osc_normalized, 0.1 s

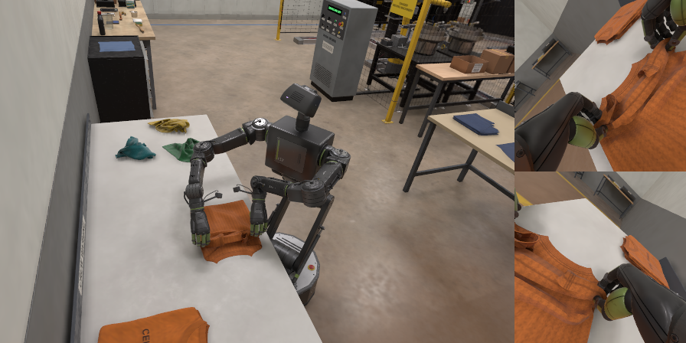R 612 -90 869, 3 5 -100, 58 82 6, 1, tips 17 44 121, 21 60 125, 4 59 124, -12 56 122, -28 58 109. L 427 38 868, 4 3 -100, -80 -60 -5, 3, tips 16 -42 122, 21 -60 125, 4 -60 125, -13 -55 121, -28 -57 109. Base. Camera 1386 632 2001, -69 -44 -58, -58 81 8

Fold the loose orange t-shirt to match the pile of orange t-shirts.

[0.004, 0.007, -0.009, 0.000, 0.000, 0.000, 0.82, -0.003, -0.057, 0.013, 0.000, 0.034, 0.004, 0.000, 0.022, 0.004, 0.000, 0.022, 0.000, 0.000, 0.019, 0.000, 0.002, 0.007, -0.008, 0.000, 0.000, 0.000, 0.83, -0.003, 0.057, 0.016, 0.000, -0.037, 0.009, 0.000, -0.022, 0.003, 0.000, -0.026, 0.000, 0.000, -0.023, 0.000, 0.000, 0.000, 0.000]
